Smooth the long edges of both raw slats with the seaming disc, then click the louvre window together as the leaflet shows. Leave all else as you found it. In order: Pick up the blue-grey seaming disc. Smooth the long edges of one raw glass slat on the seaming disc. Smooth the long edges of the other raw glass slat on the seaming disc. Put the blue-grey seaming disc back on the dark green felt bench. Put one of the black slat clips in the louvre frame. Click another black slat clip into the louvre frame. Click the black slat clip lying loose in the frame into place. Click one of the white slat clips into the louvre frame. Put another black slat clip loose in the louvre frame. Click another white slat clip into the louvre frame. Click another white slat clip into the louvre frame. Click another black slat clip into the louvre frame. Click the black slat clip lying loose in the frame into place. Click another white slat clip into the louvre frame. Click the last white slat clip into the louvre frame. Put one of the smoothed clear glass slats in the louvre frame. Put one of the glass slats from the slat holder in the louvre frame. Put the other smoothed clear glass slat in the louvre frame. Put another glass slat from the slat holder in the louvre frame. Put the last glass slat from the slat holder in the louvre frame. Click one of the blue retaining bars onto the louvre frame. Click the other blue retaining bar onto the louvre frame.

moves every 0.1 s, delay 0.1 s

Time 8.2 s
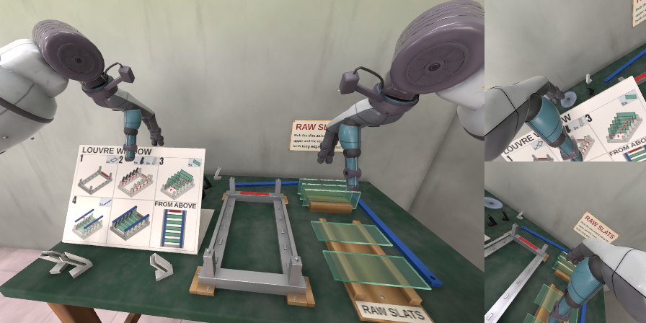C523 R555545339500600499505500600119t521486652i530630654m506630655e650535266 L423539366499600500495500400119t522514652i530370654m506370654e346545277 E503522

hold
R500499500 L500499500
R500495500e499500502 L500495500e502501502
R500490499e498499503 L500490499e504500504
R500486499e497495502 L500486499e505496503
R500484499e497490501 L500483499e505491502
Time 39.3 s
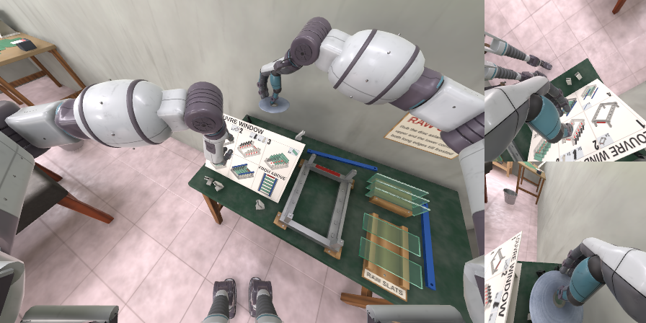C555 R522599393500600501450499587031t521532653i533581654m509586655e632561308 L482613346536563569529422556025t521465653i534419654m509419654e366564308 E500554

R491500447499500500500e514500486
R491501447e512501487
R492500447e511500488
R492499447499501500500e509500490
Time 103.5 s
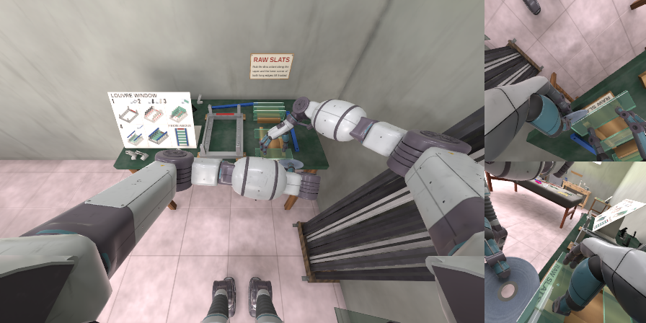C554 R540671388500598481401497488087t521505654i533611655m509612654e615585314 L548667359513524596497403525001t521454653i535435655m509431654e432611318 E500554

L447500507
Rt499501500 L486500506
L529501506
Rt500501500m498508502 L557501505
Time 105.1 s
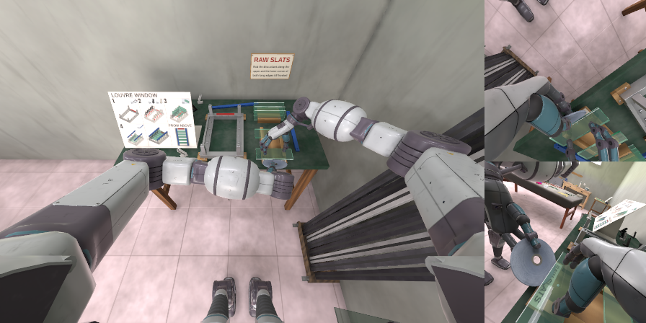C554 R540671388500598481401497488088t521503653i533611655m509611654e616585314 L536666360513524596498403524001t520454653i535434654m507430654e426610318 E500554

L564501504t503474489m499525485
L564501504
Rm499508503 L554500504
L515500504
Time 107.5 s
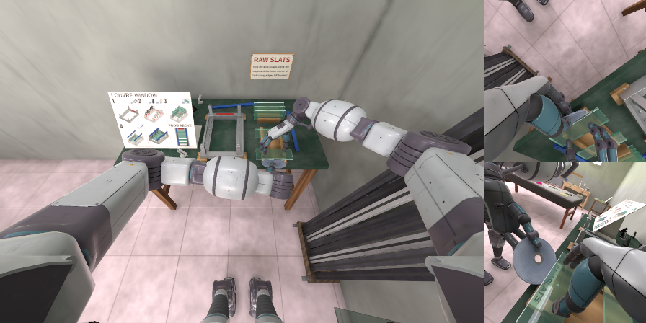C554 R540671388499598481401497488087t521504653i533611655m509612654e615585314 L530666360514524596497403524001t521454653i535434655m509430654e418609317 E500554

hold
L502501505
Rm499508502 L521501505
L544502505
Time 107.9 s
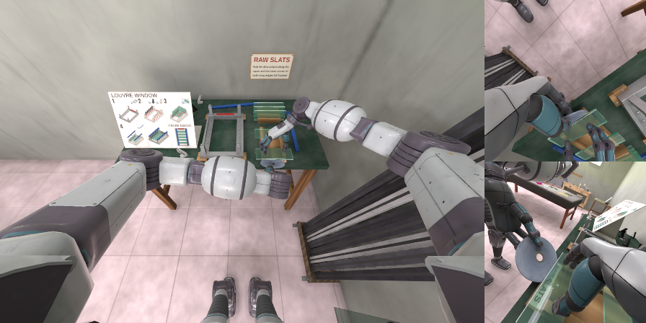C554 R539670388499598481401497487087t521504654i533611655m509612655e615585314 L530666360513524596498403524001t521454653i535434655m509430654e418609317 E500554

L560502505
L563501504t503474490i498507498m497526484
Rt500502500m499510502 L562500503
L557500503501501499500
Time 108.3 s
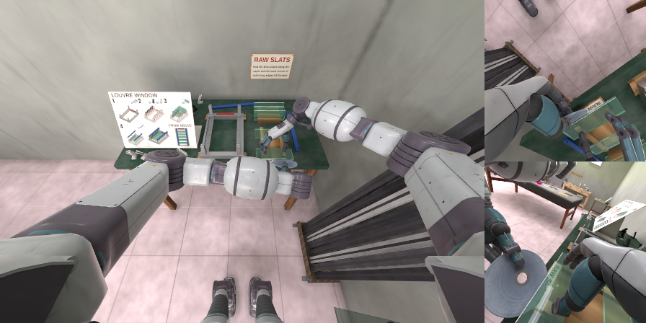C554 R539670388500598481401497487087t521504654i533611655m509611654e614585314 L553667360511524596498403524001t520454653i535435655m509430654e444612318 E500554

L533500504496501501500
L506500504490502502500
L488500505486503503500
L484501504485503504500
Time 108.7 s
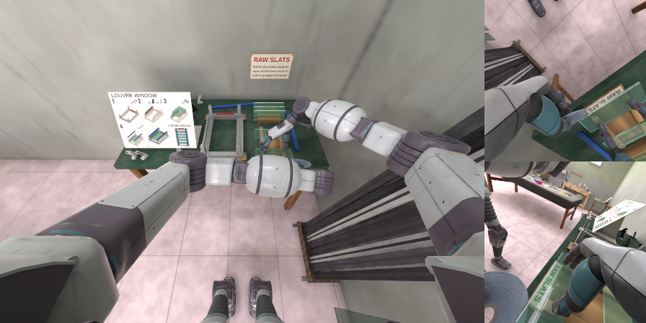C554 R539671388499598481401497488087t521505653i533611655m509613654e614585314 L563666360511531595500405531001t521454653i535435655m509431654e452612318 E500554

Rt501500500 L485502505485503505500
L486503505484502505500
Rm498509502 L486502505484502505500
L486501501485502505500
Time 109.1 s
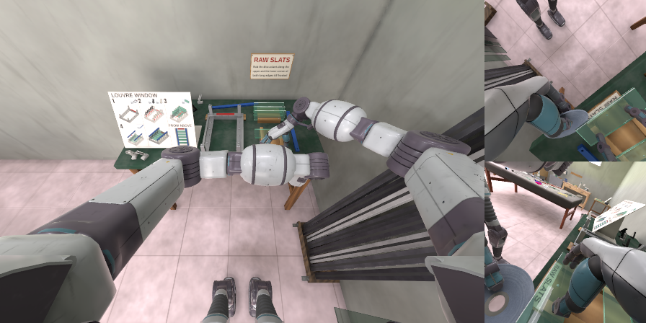C554 R540671388499598481401497488087t521504653i533611655m509612654e615585314 L558667360512551585507414550000t521453652i535434655m509434653e448609321 E500554

L491497486490501503500i497509496m498521486
L496494470
L498494461498500501500
Rt500500501 L495499465499501501500m499518488
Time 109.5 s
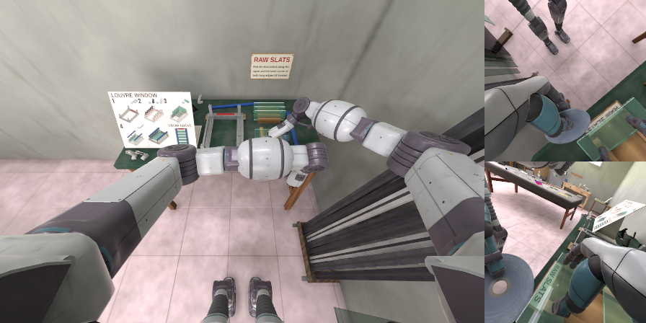C554 R540671388499598481401497487087t521504653i533611655m509612654e615585314 L555665351512562577511422561000t521453652i534434655m508436652e446609321 E500554

L487515482498504501500
L478534499496508501500
L473544509495510501500t502478492i498509497m499516490
Rm499509502 L474542510495510501500t501481493i499508497m500514491
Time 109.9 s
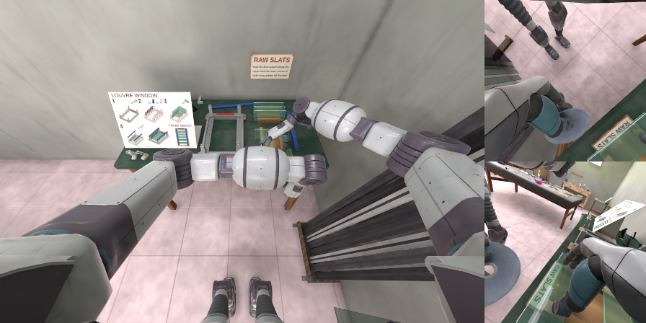C554 R540671388499598481401497487087t521504653i533611655m509612654e615585314 L549672345516565574516424563000t521453652i534434655m508436652e437612318 E500554

Rt501500500 L484528506t500484495i499507498m499513493
L494512504m500512493
Lt501480493i498508497
Lt500483494i498506498m500511494
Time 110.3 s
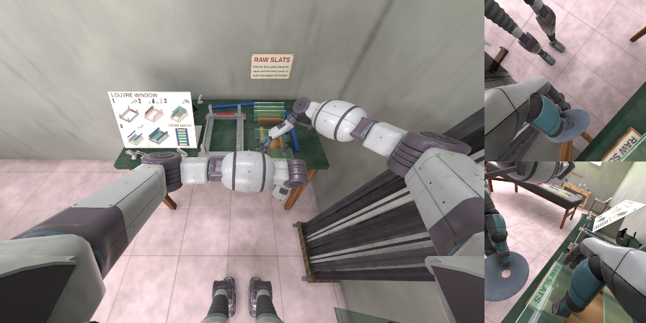C554 R540671388499598481401497487087t521504653i533611655m509612654e615585314 L543681346521567571521426564000t521454653i535434655m508436652e433613317 E500554

R502525495t501499501i500501500m499510502 L498501502t499484494
R500513497 L484493500501500499500t499485495i498505498
R498501499498502500500i500501500m499511502 L470484498503500499500t499486495m499510494
R497495497504505500500e515493491 L460479497504500499500t498487495m499509495
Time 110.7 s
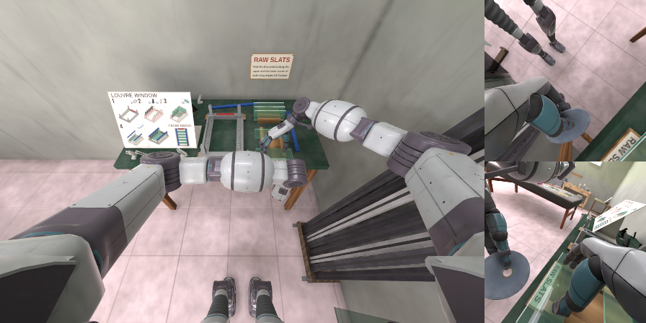C555 R539670387499598480401497488089t521504654i534612655m509615655e615585313 L539679344521566572521425563000t521454653i534433655m508436652e425611316 E500554

R497492495510507499500t501498500m500505500e526488483 L459478494504500498500t499485495i498507497
R499491492514508498500t500507500i500496500m501493498 L459478491504500498500t499483494i498508497m500510495
R500496490514510498500t500516500i500492500m501487498 L461481489503500499500t500481493i498508497
R500500493509519499500t499498499i500501500m500503499e527488479 L466484492503500500500
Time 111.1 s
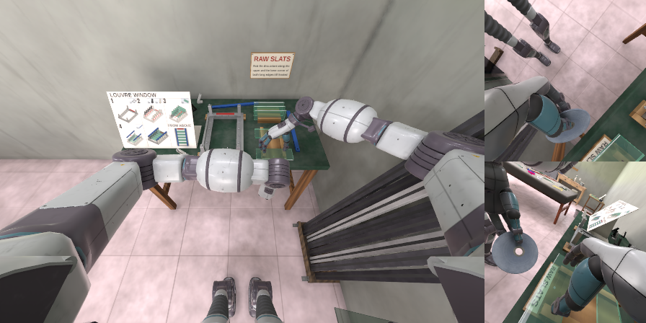C555 R538666385500600494400500497087t522507654i533610655m509618655e627580305 L523668341523561576519421558000t521454653i534434655m508436652e408606314 E500554

R501502498504529500500t499493499m500505500e524485482 L472488495502499499500m499511494
R501505499500534500500m500502500 L475492495502499499500
R500505498500534501500m500495500 L483495496t498488496i499505498m500508496
R499503498500532501500e512498487 Lt498489496m500507496
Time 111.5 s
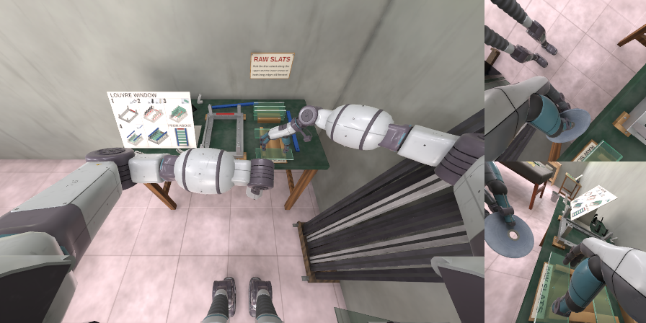C555 R539666385501600500407502536091t521504653i533612655m509618655e635575299 L511662339524558578518418555000t521454653i534434655m507437652e397603311 E500554

R499503497500530501500m500496500e509513483
R499504497500530501500e505530478
R500504498501533501500e501542474
R501503499501535500500e497542477
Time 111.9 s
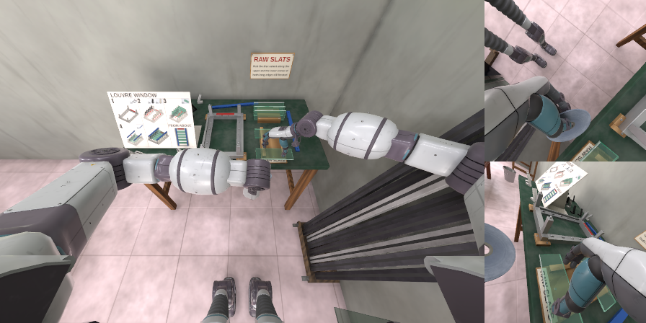C555 R538666385500600499430501572089t521503653i533612655m509613655e637584292 L510662339524558578518418555000t521455653i534434655m508437652e397603311 E500554

R500503499501537499500
R500503500501541499500
R499502500501544499500
R500502500501534499500
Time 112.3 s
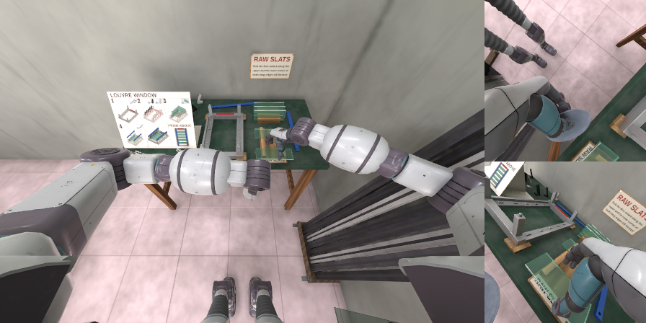C555 R538666385499600499478501597089t521503653i533612655m509613655e633597288 L510662339524558578518418555000t521455653i534434655m508437652e397603311 E500554

hold
R501501500501504499500 Li499504499m500506497
hold
L500502499
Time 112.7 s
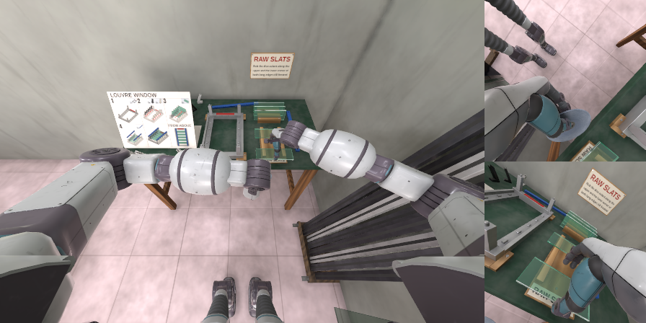C555 R538666385500600500500500600089t521503653i533612655m509613655e630601288 L510662339524558578518418555000t521454653i534434655m508436652e397603311 E500554

hold
hold
R499502499
R500503499 L499501497
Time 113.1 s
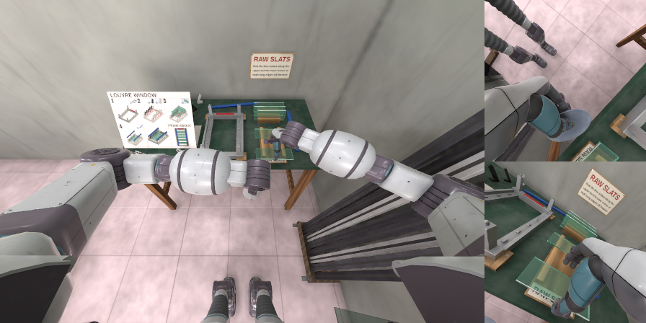C555 R538666385500600500500500600089t521503653i533612655m509613655e630601288 L510662339524558578518418555000t521454653i534434655m508436652e397603311 E500554

R500504498
L499500497
hold
R500501500
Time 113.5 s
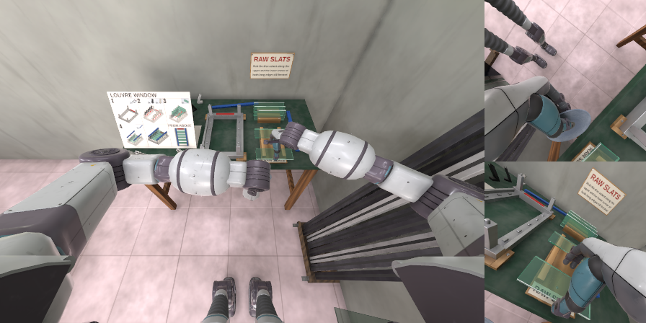C555 R538667384500600500500500600089t521503653i533612655m509613655e630601288 L510662338524558578518418555000t521454653i534434655m508436652e396603311 E500554

L500501500
R501505500t500504500i500498500m500497500
R502512500t500505500i500496500m500495500e500500500
R503518499499500500500t500505500i500496500m500495500
R502518499t500505500i500496500m500495500
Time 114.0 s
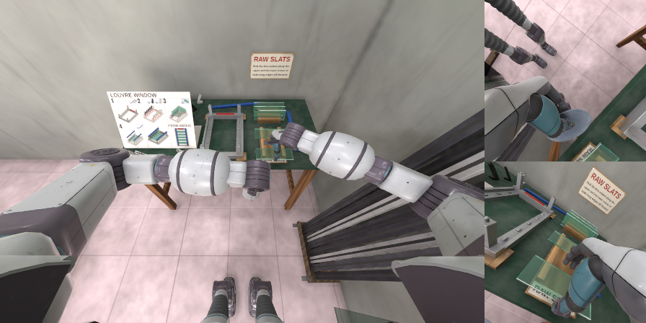C555 R539669385500600500500500600084t521506653i533610655m509610655e630601288 L510662338523558578518418555000t521454653i534434655m508436652e396603311 E500554

R501515499t500505500i500496500m500495500
Rt500505500i500496500m500495500
Rt500504500i500495500m500495500 Lt498488496i499505498m500505498
Rt500499500i500495500m501500500
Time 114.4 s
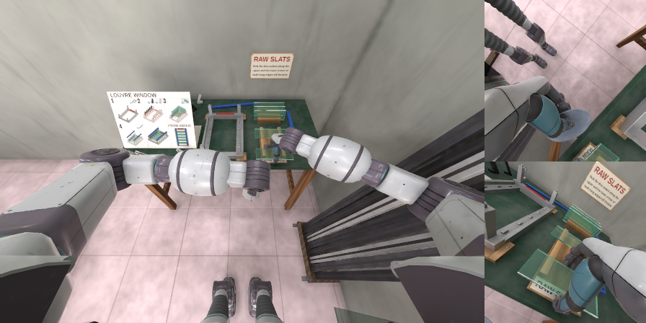C555 R539674384500600499500501600073t521511653i533605655m509604655e630603287 L510662338523558578518418555000t521454653i534434655m508436652e396603311 E500554

Rt500503500i500499500m500499500
Rt501512500i500497500m500495499
Rt501521498i499493499m499491498
Rt501523498i499491499m500490498
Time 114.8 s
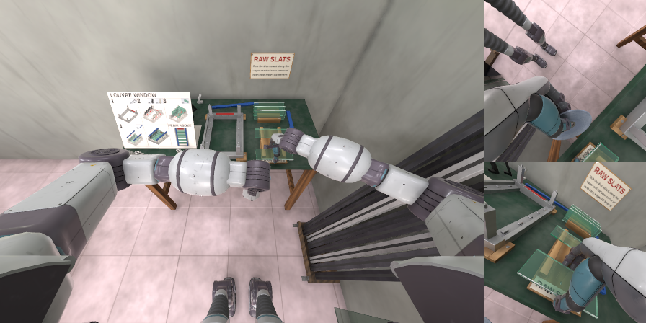C555 R539674384500600499500501600071t521512653i534604655m509604655e630603287 L510662338524558578518418555000t520454653i535435655m509436653e396603311 E500554

Rt501523497i499489499m500488498
Rt501522498
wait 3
R500499501
R500498501
hold
hold
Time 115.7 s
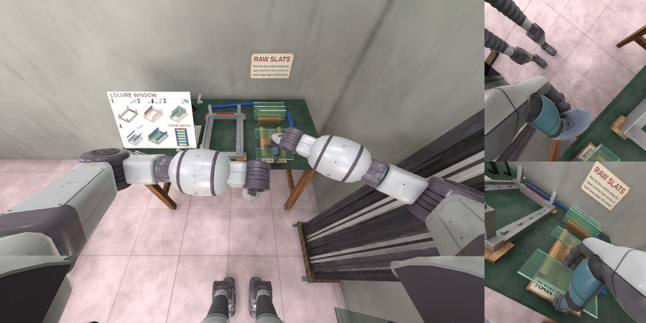C555 R539674384500600499500501600070t522513653i533603654m509603654e629603287 L510662338523558578518419555000t520454653i535435655m509436653e396603311 E500554

hold
R500491499
R500484499500497500500
R500485500500481500500
R500495500500465500500
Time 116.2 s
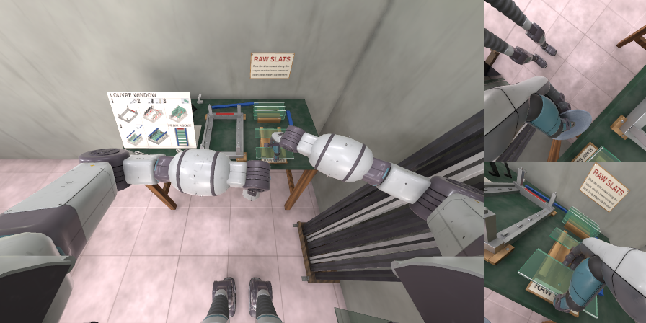C555 R539670384500600500496500600070t522513653i533603654m509603654e632599287 L510662338524558578518418555000t520454653i535435655m509436653e396603311 E500554

R501499500500458500500e518469503
R501499500499461501500
R501498501499464501500
R499499501499466501500e503468518
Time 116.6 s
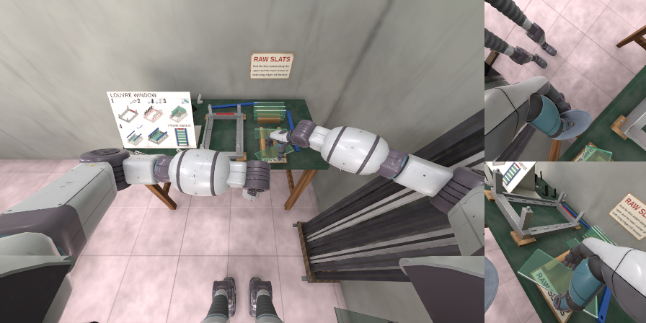C555 R539670384501600499444501583070t522513653i533603654m509603654e637588290 L510662338523558578518418555000t520454653i535435655m509436653e396603311 E500554

R499499501500468501500e500462523
R501498502500470501500e496470522
R502499501499470501500t500522497 Lt499487496
R501501500498468501500
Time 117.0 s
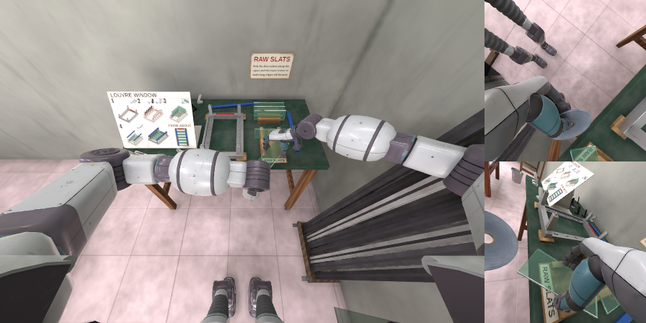C555 R539669385501600501414501550070t522513653i533603654m509603654e636578297 L510662338523558578518418555000t520454653i535435655m509436653e397603311 E500554

R499499500499466501500
R498499500499464501500
R499500500499460500500e472508524
R499500500499454500500
